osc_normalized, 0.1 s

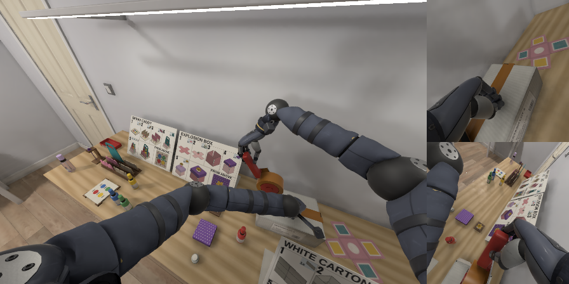R 561 -11 1146, -20 -26 -94, 9 96 -28, 16, tips 16 29 124, 20 62 125, 4 60 125, -11 50 120, -27 55 109. L 497 -235 917, 2 -3 -100, -77 64 -4, 0, tips 13 -49 122, 21 -48 124, 4 -48 124, -12 -51 122, -27 -53 109. Base. Camera 129 24 1570, 75 21 -63, 27 -96 0

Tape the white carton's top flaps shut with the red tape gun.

[0.002, 0.010, 0.006, -0.112, 0.011, 0.000, 0.97, -0.006, 0.000, 0.006, 0.000, 0.000, 0.000, 0.000, 0.000, 0.000, 0.000, 0.000, 0.000, 0.000, 0.000, 0.000, 0.000, 0.000, 0.000, 0.000, 0.000, 0.000, 1.00, 0.000, 0.000, 0.000, 0.000, 0.000, 0.000, 0.000, 0.000, 0.000, 0.000, 0.000, 0.000, 0.000, 0.000, 0.000, 0.000, 0.000, 0.000]
